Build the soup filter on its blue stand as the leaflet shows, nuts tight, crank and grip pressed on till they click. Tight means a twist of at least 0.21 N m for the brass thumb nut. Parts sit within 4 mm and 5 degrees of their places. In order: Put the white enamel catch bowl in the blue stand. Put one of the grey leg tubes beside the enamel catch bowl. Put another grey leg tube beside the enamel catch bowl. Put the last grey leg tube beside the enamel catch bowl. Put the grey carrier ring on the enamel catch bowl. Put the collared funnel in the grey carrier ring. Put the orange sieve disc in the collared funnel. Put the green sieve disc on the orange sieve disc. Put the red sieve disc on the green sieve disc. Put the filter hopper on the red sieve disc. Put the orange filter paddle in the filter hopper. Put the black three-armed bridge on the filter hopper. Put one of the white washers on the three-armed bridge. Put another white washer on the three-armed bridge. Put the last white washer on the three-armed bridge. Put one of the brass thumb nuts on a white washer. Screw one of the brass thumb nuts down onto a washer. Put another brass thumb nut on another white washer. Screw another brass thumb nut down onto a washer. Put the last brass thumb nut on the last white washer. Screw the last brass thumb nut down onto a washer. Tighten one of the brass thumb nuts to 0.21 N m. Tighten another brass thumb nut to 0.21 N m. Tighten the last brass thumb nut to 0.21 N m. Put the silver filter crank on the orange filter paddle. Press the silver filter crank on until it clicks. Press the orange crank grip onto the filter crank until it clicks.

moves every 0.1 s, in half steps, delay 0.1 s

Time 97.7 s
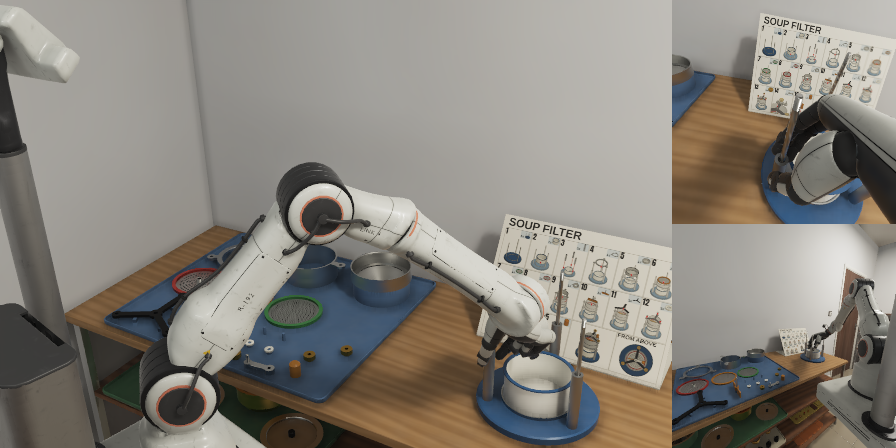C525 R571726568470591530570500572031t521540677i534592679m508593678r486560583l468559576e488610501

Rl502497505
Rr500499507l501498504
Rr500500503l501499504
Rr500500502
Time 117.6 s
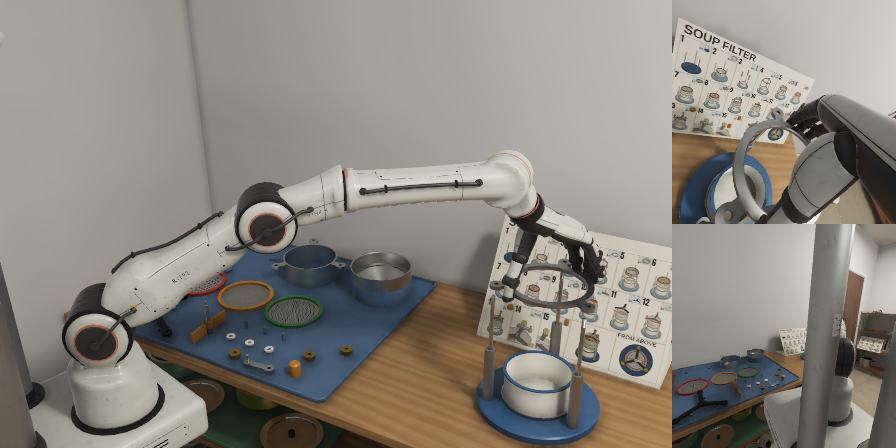C525 R596687570502600501588498547136t522475671i530656672m505657676r482652672l460647646e465633540

hold
hold
R493500495502500501500
R489504491
R487504490503502499500
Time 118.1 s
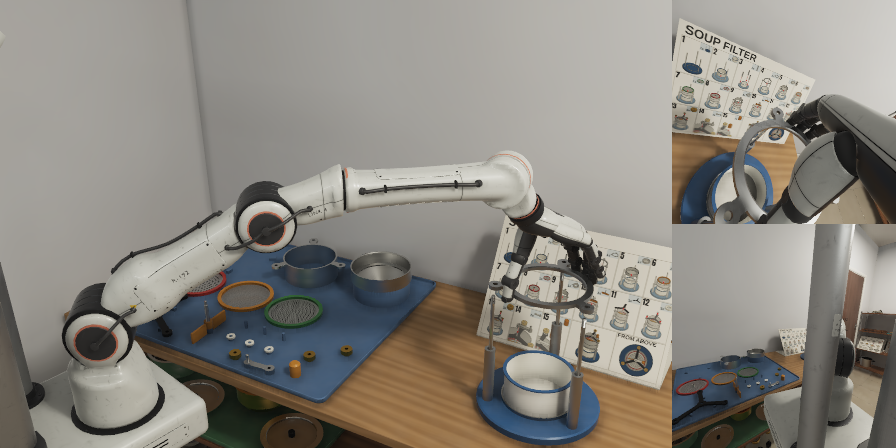C525 R596688569501600502588498547136t522475671i530656672m505657676r482652672l460647646e465631539

R489498495
R493498497
hold
hold
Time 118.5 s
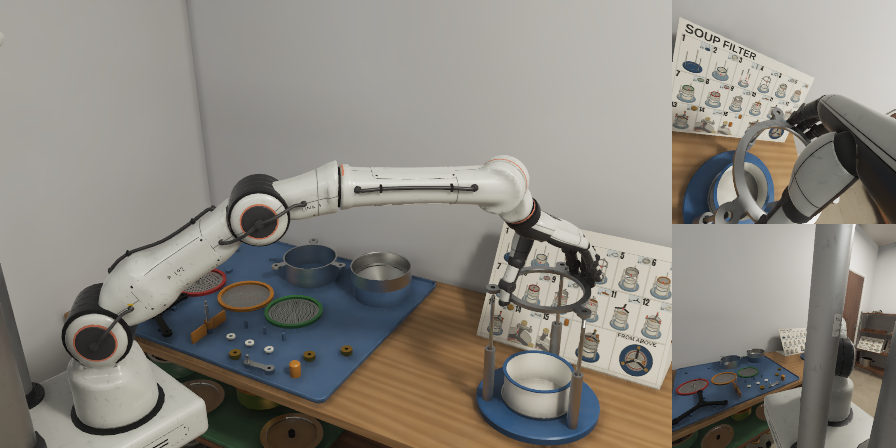C525 R595688569502600503589497546136t522475671i530656672m505657676r482652672l460647646e463629538

hold
hold
R497500501
R499502502
R499504502
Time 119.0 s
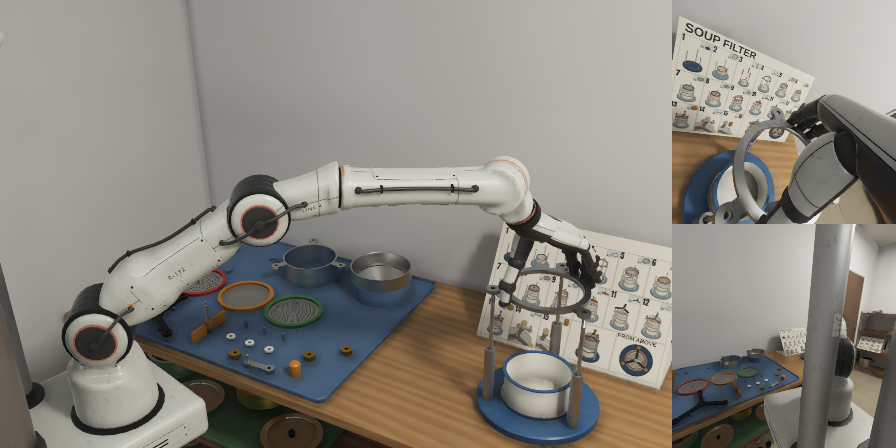C525 R595689569502600502589497546136t522475671i530656672m505657676r482652672l460647646e463629539

R498502499
R496500498
R496500498
R496502500
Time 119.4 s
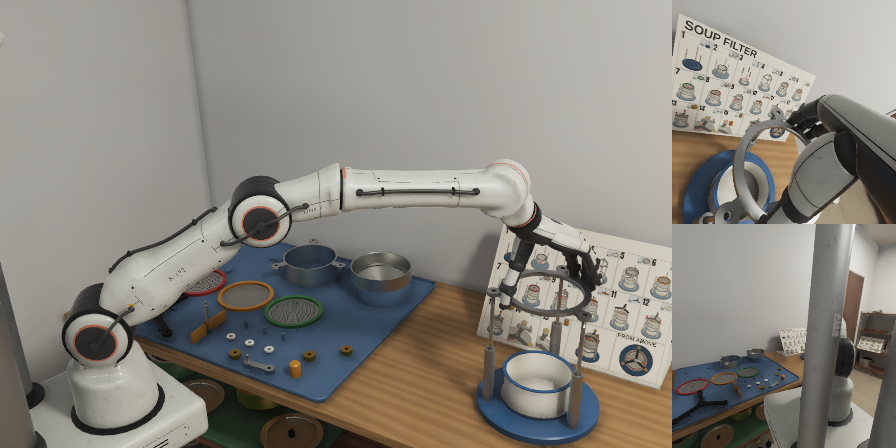C525 R595690569502600503589497546136t522475671i530656672m505657676r482652672l460647646e463629538

R496502500t495517503m501482503r502491502
R497502501
R498504499
R496508498
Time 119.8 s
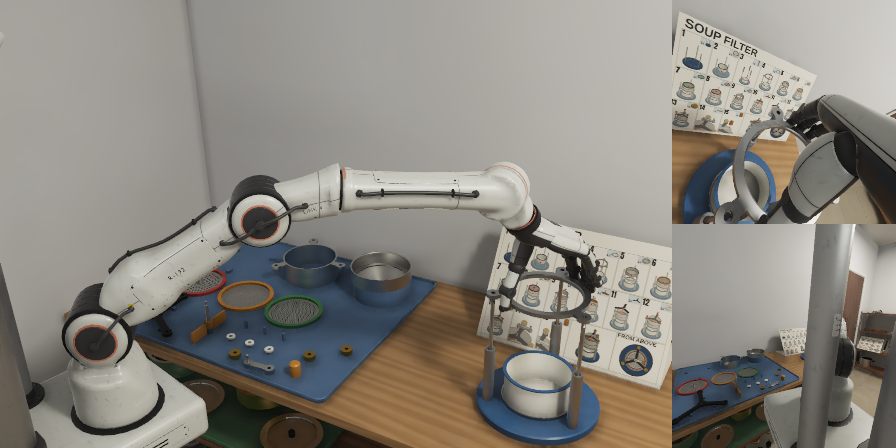C525 R595692569502600502589497546136t522475671i530656672m505657676r483652672l460647646e463629539

R496506500
hold
hold
R498496499
hold
